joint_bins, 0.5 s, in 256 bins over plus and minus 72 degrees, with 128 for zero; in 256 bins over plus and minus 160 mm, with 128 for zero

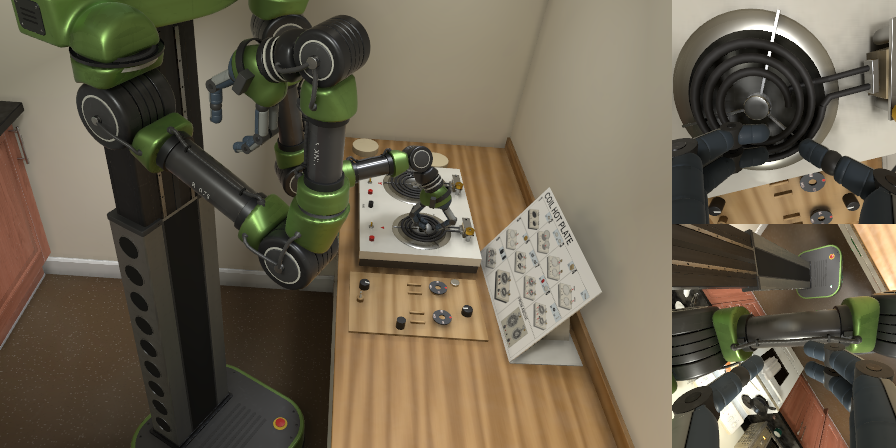R joints -1 61 119 -1 112 1, 302 -214 1598, -47 -1 -88, 88 0 -47, 40, tips 0 -29 145, 12 28 146, -12 28 146. L joints 51 1 94 30 -64 133, 403 538 964, 4 1 -100, 99 17 4, 25, tips 0 22 130, 12 -21 131, -12 -21 131. Torso joints 825. Base. Camera 830 -824 2049, -38 69 -62, 85 52 6

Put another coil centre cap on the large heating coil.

128 128 128 128 128 128 81 128 128 128 128 128 128 128 128 128 101 141 103 110 146 156 51 128 128 128 128 128 128 128 128 128 128 128 128 128
